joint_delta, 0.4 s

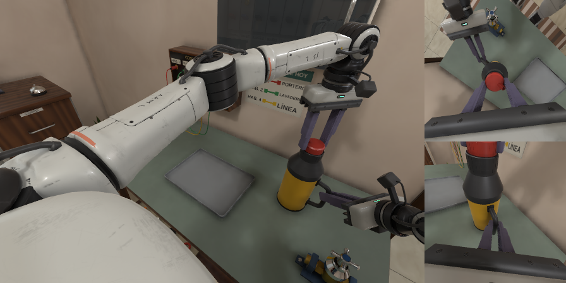R joints 65 12 -79 62 -96 34 -24, 634 105 113, 37 69 -62, 89 -46 1, 14. L joints 97 17 -85 44 -91 99 -95, 626 195 268, 2 1 -100, -84 54 -1, 51. Torso joints 396. Base. Head 48 37. Camera 128 64 599, 53 59 -60, 74 -67 0

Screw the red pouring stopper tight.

R502494503489505502499486 L499499500498503504479489 B500500500
